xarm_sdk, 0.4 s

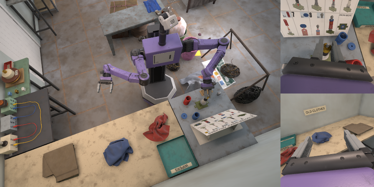R 384 -562 319, 97 -24 -9, -24 -97 4, 94. L 561 285 197, 78 -5 -63, -6 -100 0, 25. Base. Camera 995 -277 1488, -41 0 -91, 17 98 -8
right.set_servo_cartesian([384.0, -561.7, 318.6, 159.7, -84.2, 6.2])
right.set_gripper_position(850)
left.set_servo_cartesian([560.6, 284.9, 197.4, -180.0, -51.3, -3.6])
left.set_gripper_position(225)
base.move(0.0, 0.0, 0.0)

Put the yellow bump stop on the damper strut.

right.set_servo_cartesian([385.3, -561.3, 318.5, 159.5, -84.1, 6.4])
left.set_servo_cartesian([562.2, 284.5, 162.9, -179.7, -50.6, -3.9])
left.set_gripper_position(122)
